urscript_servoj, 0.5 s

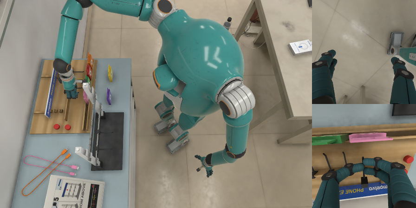R joints 105 62 -122 90 109 -45 -21, 517 -286 851, 9 5 -99, 50 86 9, 0, tips 0 -9 129, 12 6 130, -12 6 131. L joints 4 30 -69 41 -154 12 -41, 31 364 352, 1 0 -100, 2 -100 0, 126, tips 0 75 145, 12 -74 147, -12 -74 147. Torso joints 479. Base. Camera 452 364 1916, -23 -33 -92, -85 53 3
servoj([1.8253, 1.0745, -2.1268, 1.5691, 1.8939, -0.7892, -0.3694]) # right
rq_move(255) # right
set_thumb([0.000, -0.009, 0.129]) # right
set_index([0.012, 0.006, 0.130]) # right
set_middle([-0.012, 0.006, 0.131]) # right
servoj([0.0646, 0.5281, -1.1980, 0.7118, -2.6906, 0.2027, -0.7207]) # left
rq_move(0) # left
set_thumb([0.000, 0.075, 0.145]) # left
set_index([0.012, -0.074, 0.147]) # left
set_middle([-0.012, -0.074, 0.147]) # left
set_torso([0.479])
set_base([0.000, 0.000, 0.0000])

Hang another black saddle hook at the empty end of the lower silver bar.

servoj([2.0834, 1.2148, -2.1565, 1.9014, 1.8413, -0.8990, -0.1524]) # right
set_thumb([0.000, 0.001, 0.122]) # right
set_index([0.012, -0.002, 0.125]) # right
set_middle([-0.012, -0.003, 0.125]) # right
servoj([0.0660, 0.5264, -1.2038, 0.7072, -2.6844, 0.2005, -0.7222]) # left
